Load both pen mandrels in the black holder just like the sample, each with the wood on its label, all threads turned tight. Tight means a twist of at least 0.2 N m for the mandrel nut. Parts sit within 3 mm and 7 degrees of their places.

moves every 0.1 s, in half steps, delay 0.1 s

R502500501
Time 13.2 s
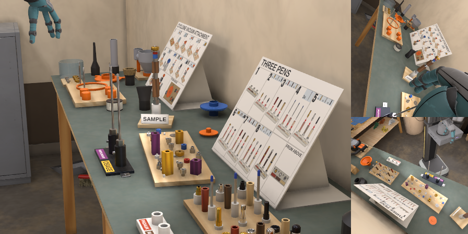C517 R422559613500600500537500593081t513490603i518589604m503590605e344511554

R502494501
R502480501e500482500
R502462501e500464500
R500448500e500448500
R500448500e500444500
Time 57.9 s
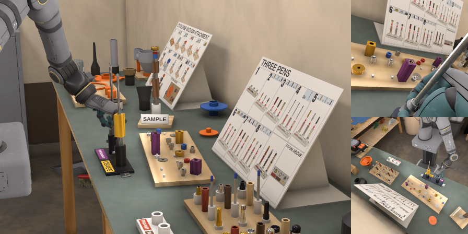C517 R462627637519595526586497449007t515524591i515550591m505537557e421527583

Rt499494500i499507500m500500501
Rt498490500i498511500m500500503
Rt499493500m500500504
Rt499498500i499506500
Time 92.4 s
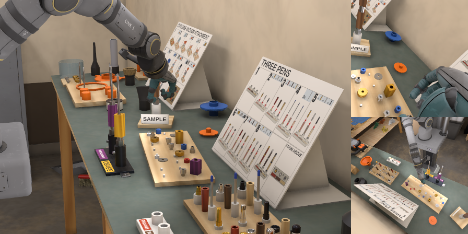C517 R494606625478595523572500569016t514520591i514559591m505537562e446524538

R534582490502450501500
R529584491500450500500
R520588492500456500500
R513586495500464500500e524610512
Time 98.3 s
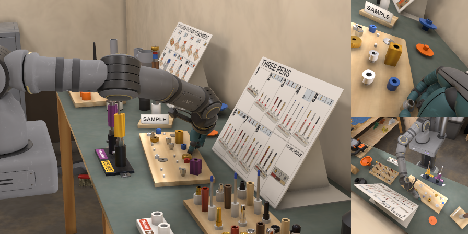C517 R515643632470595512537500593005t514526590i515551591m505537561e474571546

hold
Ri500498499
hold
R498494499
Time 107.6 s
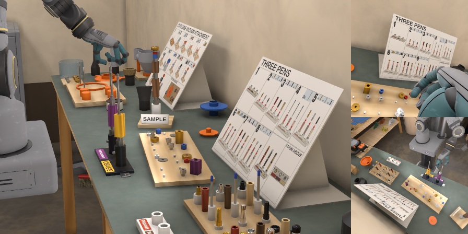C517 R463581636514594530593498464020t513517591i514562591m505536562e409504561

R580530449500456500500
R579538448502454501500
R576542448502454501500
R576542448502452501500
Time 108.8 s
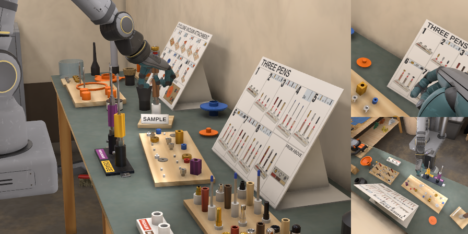C517 R492594616492595532597500525020t513517591i514562591m505536562e423504552

R531518470502480501500
R532516472502478501500e560516450
R540522465502472501500e571526435
R550530454502464501500e584542420
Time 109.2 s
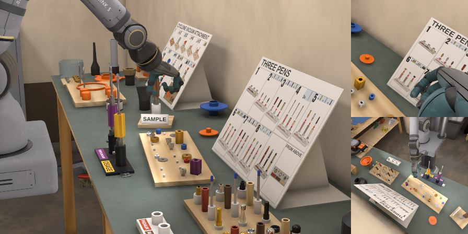C517 R497598611487594531593500538020t513517591i514562591m505536562e435506542

R559538441503458500500e591558403
R562538434503454500500
R560542432503452500500
R557546433502452501500
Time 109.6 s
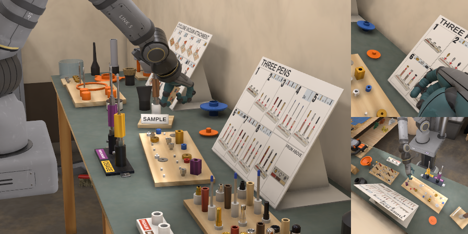C517 R505603603481594528583500556020t513517591i514562591m505536562e446514531

R554556438502452501500
R548564443502454501500
R537576455502458501500
R526582470499466502500
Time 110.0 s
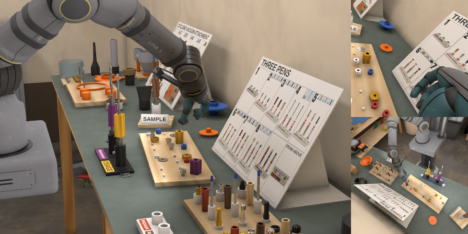C517 R514611592474594523564500577020t513517591i514562591m505536562e458528520

R514578483499476502500
R507566493
R502544497
hold
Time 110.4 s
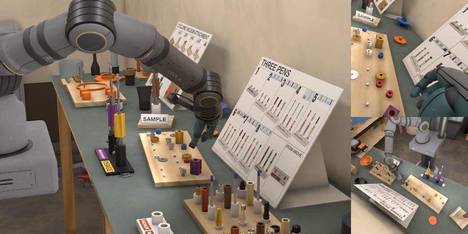C517 R517625588469593518551500586020t513517591i514562591m505536562e466542519

hold
hold
hold
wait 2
R499498502
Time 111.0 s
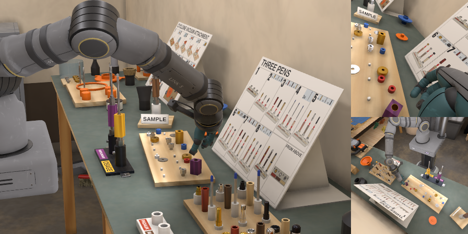C517 R517627588469594518551500586020t513517591i514562591m505536562e466543518

hold
hold
hold
R496516512500502500500
R494532523500504500500
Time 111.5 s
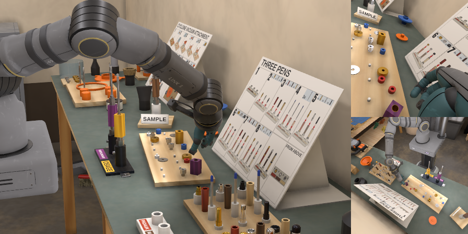C517 R517627588469594518551500586020t513517591i514562591m505536562e466542519

R491548526
R494554523
R496548512501502498500
R498538506
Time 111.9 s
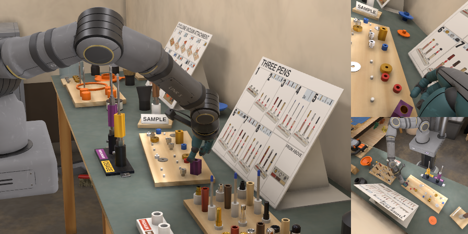C517 R516636593470593518552500585020t513517591i514562591m505536562e468547521

hold
hold
R500502500
Rt500503500i500497500
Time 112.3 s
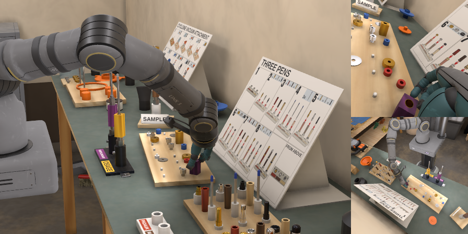C517 R516638593470594519553500585020t513517591i514562591m505536562e469549521

Rt501505500i501495500
hold
Ri501495500
Rt500502500i500495500
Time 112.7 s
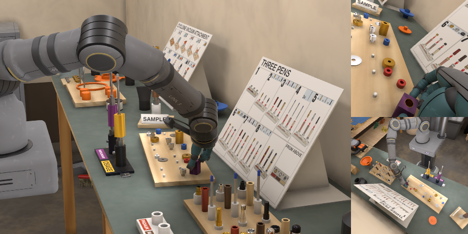C517 R516638593470594519553500585013t514521591i515557591m505536562e469549521

Ri500495500
Rt500502500i500495500
Rt500501500i500499500
Rt500501499i500499499
Rt500502499i500498499m500500498
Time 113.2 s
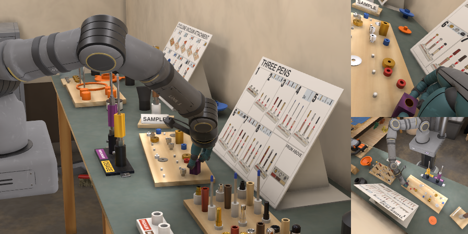C517 R516638593470594519553500585010t514522591i515553592m505536562e469549521

Rt501503499i501496499m500500497
hold
Rt500503499m500500497
hold
Rm500500498
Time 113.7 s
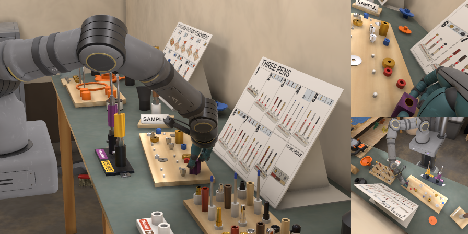C517 R516638593470594519553500585009t515523591i515553592m505536559e469549521

hold
hold
R497476500
R494450505500498500500
R477424518500492500500t500502499i500496498m500501499
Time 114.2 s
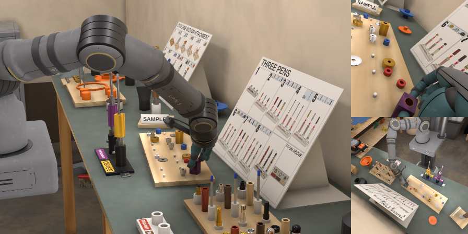C517 R516637593470594519553500585009t514524591i515553592m505536557e468547520

R461412534500482500500
R443410550499472502500
R432412562499466502500
R425416567500464500500
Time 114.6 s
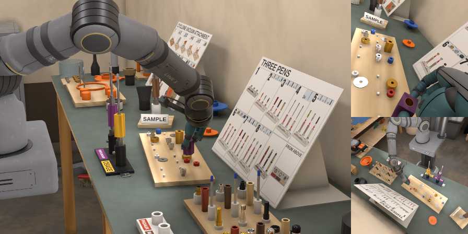C517 R509623598469594515544500590009t514523591i515553592m505537556e465537523

R423418568500464500500
R423418568500464500500
R423418568500462503500
R423418568500462503500
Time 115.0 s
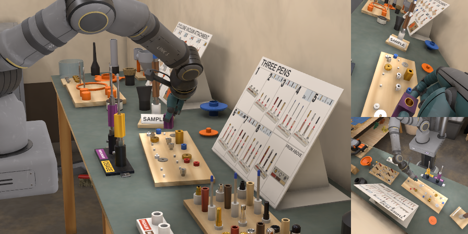C517 R496609610467594508524500597009t514523591i515553592m505537556e461529528

R423418568500462503500
R423418568500464500500
R423418568500464500500
R424418569500464500500
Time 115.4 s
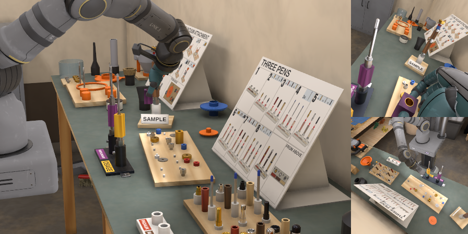C517 R485597619465594502505500600009t514523591i515553592m505537556e460526533

R425420567502464501500
R433428560502468501500
R440436550502472501500
R452450540500478500500
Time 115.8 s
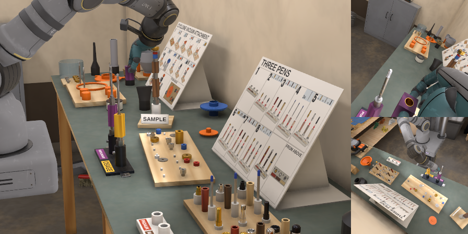C517 R472584630466594495485500599009t514523591i515553592m505537556e458523541

R464462531500482500500
R480478518
R491488509
hold
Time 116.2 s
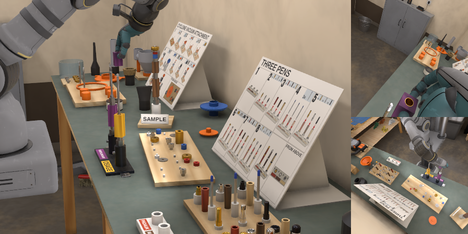C517 R465577636467594491474500597009t514523591i515553592m505537556e457522546

hold
hold
R491500499500500503500
R480502501502500504500
R474502501
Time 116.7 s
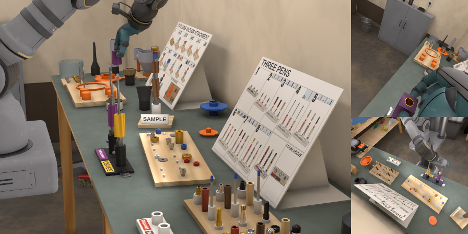C517 R465577637466594491474500596009t514523591i515553592m505537556e457522546

R477500501503500502500
R486502500
R493506500
R498510499
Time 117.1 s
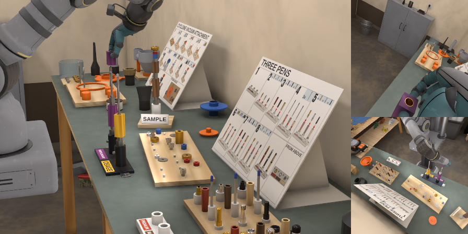C517 R461577637465593492474498596009t514523591i515553592m505537556e456521545

R501512498
R501510498
hold
hold
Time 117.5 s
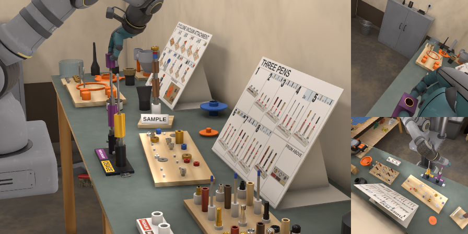C517 R460579637465593492474498596009t514523591i515553592m505537556e456522545

hold
hold
R501514498
R501532498
R501554498
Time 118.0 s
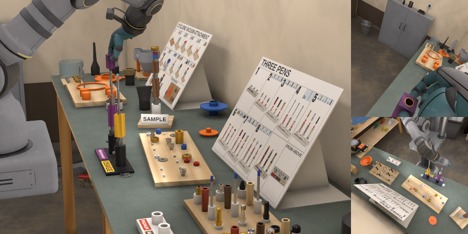C517 R460580637465593492474498596009t514523591i515553592m505537556e457522545

R501566498
R501570498
R501566498
R501552498
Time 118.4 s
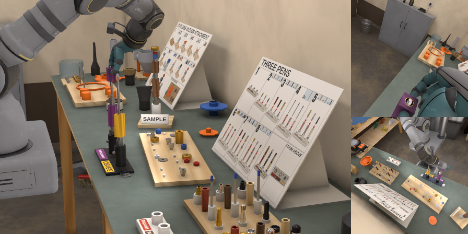C517 R460590637464593492473498596009t514523591i515553592m505537556e459526546

R498538499
R499526502
R499516502
R501508498
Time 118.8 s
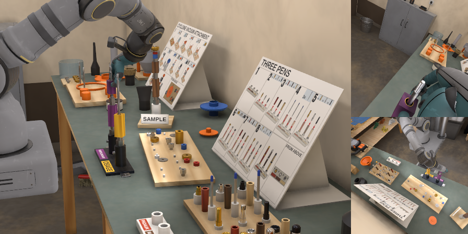C517 R460597637464593492474498596009t514523591i515553592m505537556e462528547

R502502494
R502502494
R501500498
R502502501
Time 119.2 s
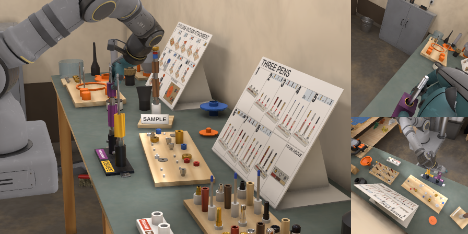C517 R460599637465593492474498596009t515523591i515553592m505537556e462529547

R500504500
hold
hold
hold
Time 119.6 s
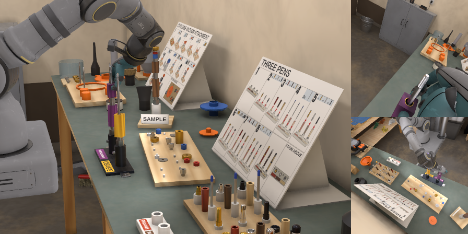C517 R460599637465593492474498596009t515523591i515553592m505537556e462529547

R501502498
R501504498t499501499
Rt500501500i500499500
R500502500t500499500i500501500
Rt500498500
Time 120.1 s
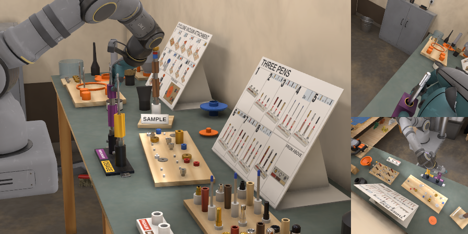C517 R461600637465593492474498596009t514523591i515553592m505537556e462530547

Rt500498500i500502500
R501500498t500497500i500503500
Rt499494500i499507499m500500501
Rt499495500m500499503
Rt499498500m500499504
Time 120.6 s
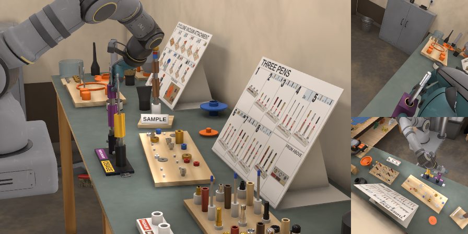C517 R460600637465593492474498596017t514518591i514559592m505537556e462530547

Ri500502500m500500504
Rm500500503
Rm500500502
R501492498m500500502
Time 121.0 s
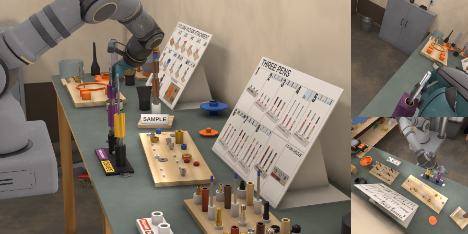C517 R460600637465593492474498596019t513517591i514562591m505537561e462530547

R501470498m500500501
R501442498
R500410500e478470489
R503394495t500502500i500498500
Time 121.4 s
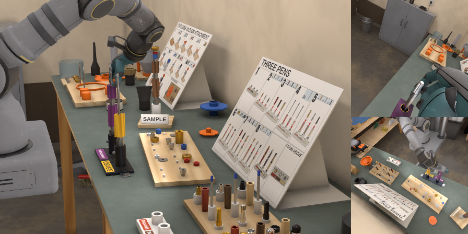C517 R461595637465593492474498596019t513517591i514562591m505537562e461528547

R522416476500502500500t500503499
R542456454500506500500t501502500
R562510434499510502500i500499500
R570550425498512499500t500502499i500497499m500500498
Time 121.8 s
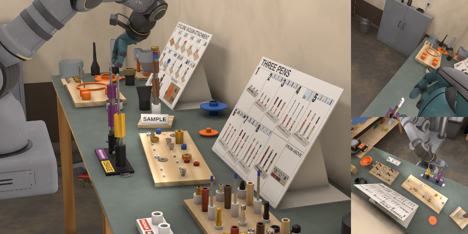C517 R465582633465593493476498597016t514519590i514560591m505537562e458523543

R574574420498514499500t500499500i500499500m500500501
R575582418500514497500t500499500m500500501
R575584418500514497500i500501501m500500501
R575584418498514499500
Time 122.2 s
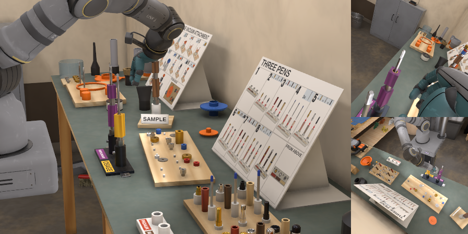C517 R477594620465594496483498599016t514519590i514559591m505537563e460526535

R576584421498514499500
R576584421498516499500
R576584421500516497500
R574584420498516496500
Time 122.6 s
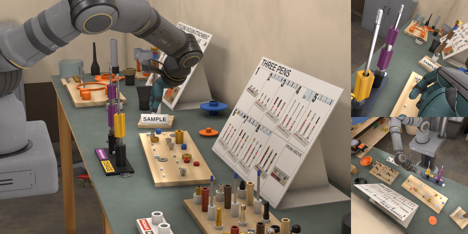C517 R489608607465594498492499600016t514519590i514559592m505537562e464533529

R574582420498516496500
R572580423498514496500
R568574428500514497500
R560566437500512497500
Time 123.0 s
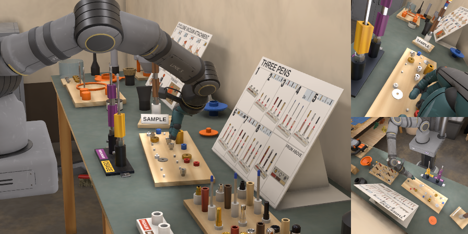C517 R502622594467594500500500600016t514519590i514559592m505537562e467541524

R546554449500510497500
R534540463
R521524478498504499500
R511510488
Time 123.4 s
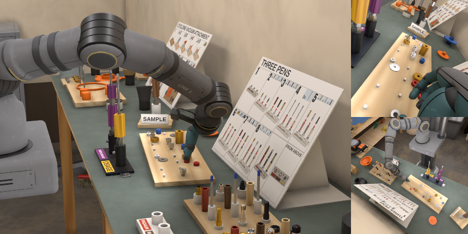C517 R510631586468595502506500600016t514519590i514559592m505537562e469549521

hold
hold
hold
hold
R493514510
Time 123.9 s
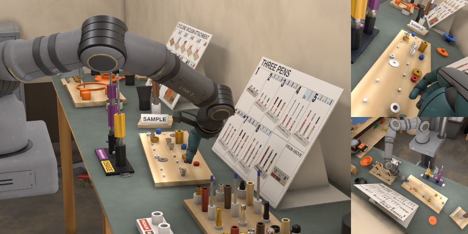C517 R510632585468595502506500600016t514519590i514559592m505537562e469550521

R486528517
R483542520
R486546517
R490542510
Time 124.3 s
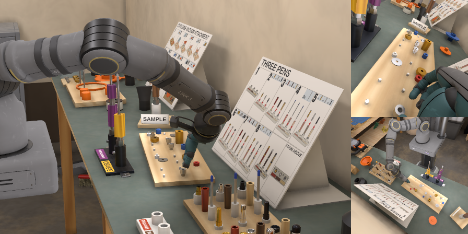C517 R508636588467595502506501600016t514519590i514559592m505537562e470551522

R497532505
R499518502
R500508500
hold
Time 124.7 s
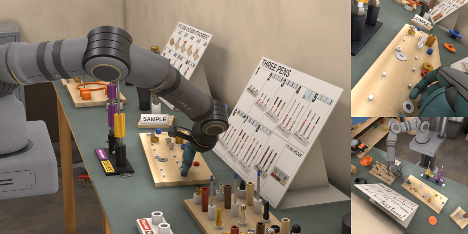C517 R507641589467595502506500600016t514519590i514559592m505537562e471555523

Rt500503500i500497500
Rt500505500i500495500
Ri500495500
Ri501495500
Rt501502500i501495500
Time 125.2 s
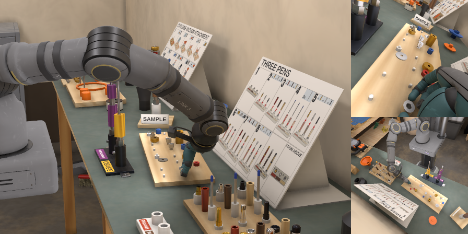C517 R507642589468595502506500600010t514523591i514555592m505537562e471555523

Ri501495500
Rt500502500i500495500
Rt500503500i500495500
Rt500501499i500498499
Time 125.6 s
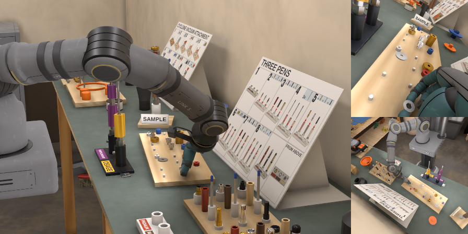C517 R507642589468595502506500600006t515525591i515550592m505536562e471555523

Rm500500498
Rm500500497
Rt500503499i500497499
Rm500500497
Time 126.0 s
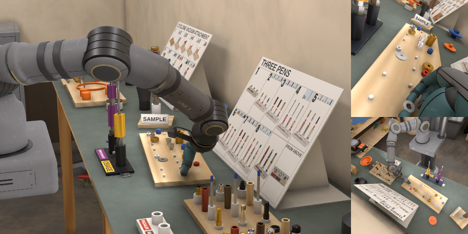C517 R507642589468595502506500600005t515525590i515549592m505537561e471555523

hold
hold
R500488500
R499474502
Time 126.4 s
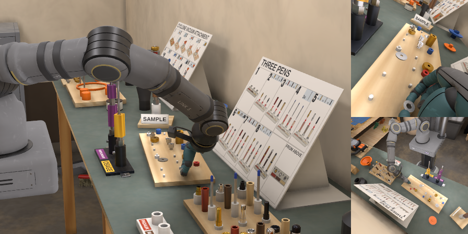C517 R507641589468595502506500600005t514525590i515549592m505537558e471555523

R495452507
R488434514
R470420532502496501500
R451412551502492501500
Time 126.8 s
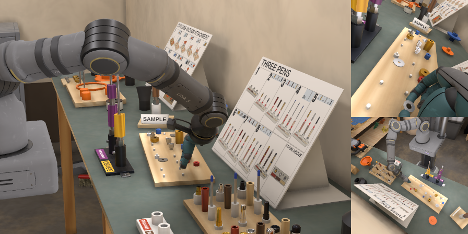C517 R507635590468595502507500600005t514525590i515549592m505537558e470550523

R436410570502488501500e481440513
R430410578503486500500
R425410582502486501500
R425412582502486501500
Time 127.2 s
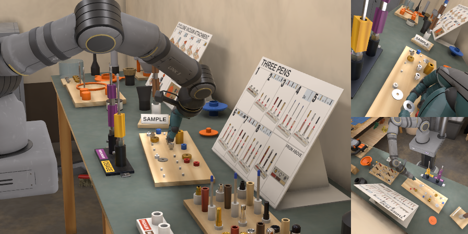C517 R498621600468595501501500600005t514525590i515549592m505537558e467540525

R425412582502486501500
R425412582502486501500
R425412582502486501500
R425412582502486501500
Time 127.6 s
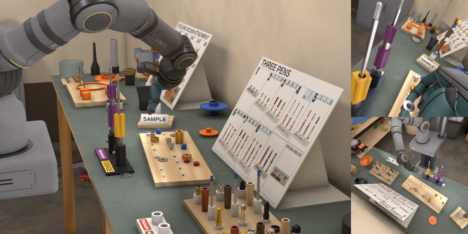C517 R484604615468595499492499600005t514525590i515549592m505537558e462529532

R425412582502486501500
R426412580502486501500
R431418573502488501500
R439428565503490500500
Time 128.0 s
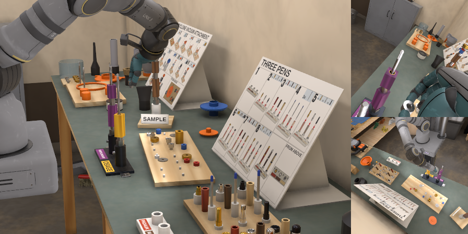C517 R473592627468595497485498599005t514525590i515549592m505537558e459524538

R451444551503492500500
R465458539502492501500
R479474522502496501500i501497498m500500499
R490486510
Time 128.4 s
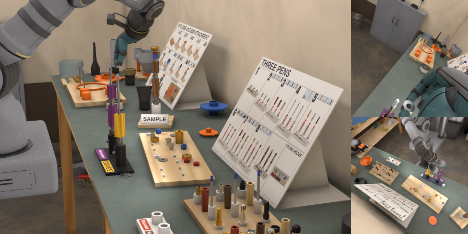C517 R464581636468595496480498598005t514525590i515549592m505537558e456521543

hold
hold
hold
hold
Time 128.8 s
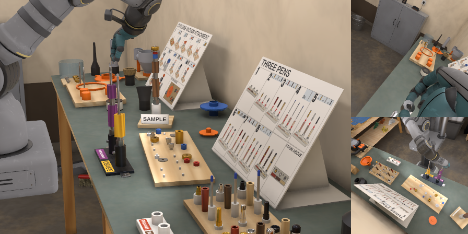C517 R462580638468595496479497598005t514525590i516549592m505537557e455521544

hold
R502500497
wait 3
R492500497
R485500494
R485504494
